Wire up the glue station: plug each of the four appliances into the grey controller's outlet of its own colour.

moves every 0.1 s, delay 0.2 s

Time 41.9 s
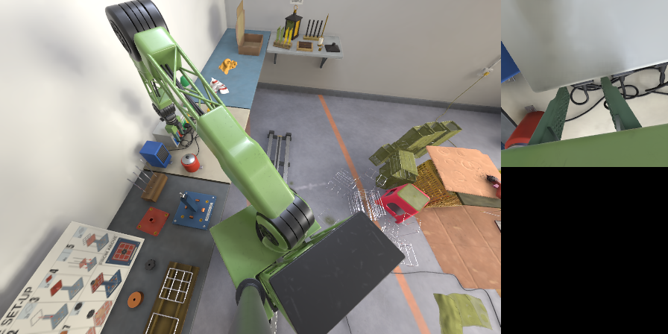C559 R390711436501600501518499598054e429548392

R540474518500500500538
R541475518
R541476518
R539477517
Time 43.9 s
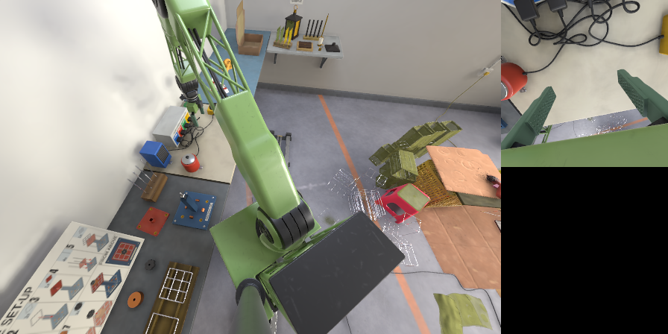C559 R424689451500600501518499598104e457528398

done
